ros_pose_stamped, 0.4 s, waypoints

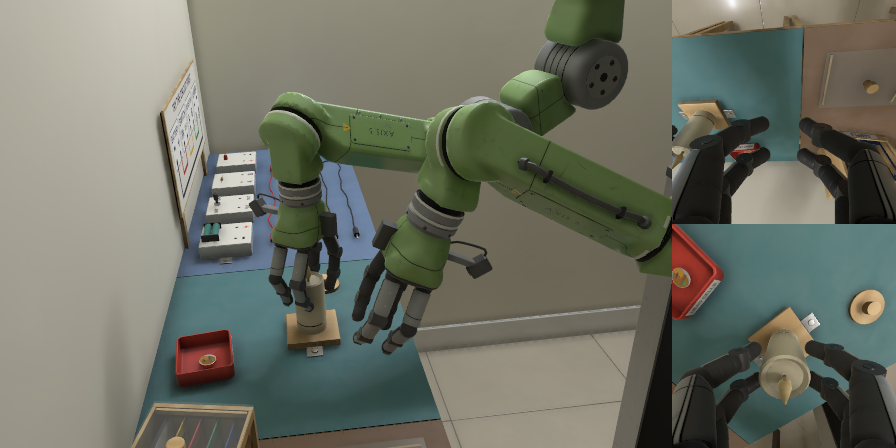R 510 -95 79, 0 0 -100, -60 -80 1, 43, tips 18 -30 147, 18 29 146, -18 29 147, -18 -30 147. L 441 86 130, 42 -5 -91, 12 99 0, 30, tips 18 23 146, 18 -23 147, -18 -22 147, -18 23 147. Base. Camera 540 681 569, -9 -89 -44, -99 12 -5
right_pose: {position: {x: 0.5101, y: -0.0950, z: 0.0788}, orientation: {x: 0.948, y: -0.319, z: -0.001, w: 0.003}}
right_gripper: {position: 0.0434}
right_thumb: {thumb_x: 0.0182, thumb_y: -0.0299, thumb_z: 0.1467}
right_index: {index_x: 0.0184, index_y: 0.0295, index_z: 0.1465}
right_middle: {middle_x: -0.0184, middle_y: 0.0292, middle_z: 0.1468}
right_ring: {ring_x: -0.0184, ring_y: -0.0298, ring_z: 0.1468}
left_pose: {position: {x: 0.4414, y: 0.0857, z: 0.1297}, orientation: {x: 0.057, y: 0.974, z: -0.013, w: 0.217}}
left_gripper: {position: 0.0296}
left_thumb: {thumb_x: 0.0184, thumb_y: 0.0226, thumb_z: 0.1465}
left_index: {index_x: 0.0184, index_y: -0.0230, index_z: 0.1465}
left_middle: {middle_x: -0.0184, middle_y: -0.0224, middle_z: 0.1465}
left_ring: {ring_x: -0.0184, ring_y: 0.0226, ring_z: 0.1465}
base: {forward: 0.0000, left: 0.0000, turn_left: 0.000}

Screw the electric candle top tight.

right_pose: {position: {x: 0.5100, y: -0.0948, z: 0.0788}, orientation: {x: 0.994, y: 0.105, z: -0.001, w: 0.000}}
right_gripper: {position: 0.0438}
right_index: {index_x: 0.0184, index_y: 0.0297, index_z: 0.1472}
right_middle: {middle_x: -0.0184, middle_y: 0.0297, middle_z: 0.1468}
right_ring: {ring_x: -0.0184, ring_y: -0.0303, ring_z: 0.1468}
left_pose: {position: {x: 0.4413, y: 0.0857, z: 0.1297}, orientation: {x: 0.057, y: 0.974, z: -0.013, w: 0.217}}
left_gripper: {position: 0.0297}
left_thumb: {thumb_x: 0.0184, thumb_y: 0.0227, thumb_z: 0.1465}
left_index: {index_x: 0.0184, index_y: -0.0234, index_z: 0.1467}
left_middle: {middle_x: -0.0184, middle_y: -0.0227, middle_z: 0.1466}
left_ring: {ring_x: -0.0184, ring_y: 0.0229, ring_z: 0.1466}
base: {forward: 0.0000, left: -0.0001, turn_left: 0.000}
